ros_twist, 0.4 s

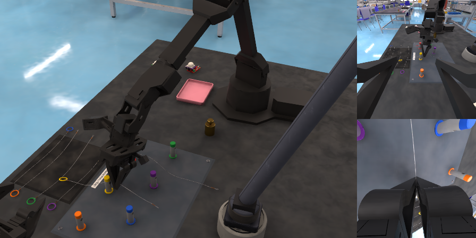R 296 -15 28, 17 40 -90, 10 90 42, 0. L 357 183 180, -9 -93 -34, -99 12 -6, 66. Camera -17 511 677, 23 -76 -61, -96 -30 0

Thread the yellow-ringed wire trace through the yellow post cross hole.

right_twist: {linear: {x: -0.014, y: 0.003, z: -0.003}, angular: {x: 0.01, y: 0.05, z: 0.01}}
right_gripper: {position: 0.000}
left_twist: {linear: {x: 0.000, y: 0.000, z: 0.000}, angular: {x: 0.00, y: 0.00, z: 0.00}}
left_gripper: {position: 0.066}
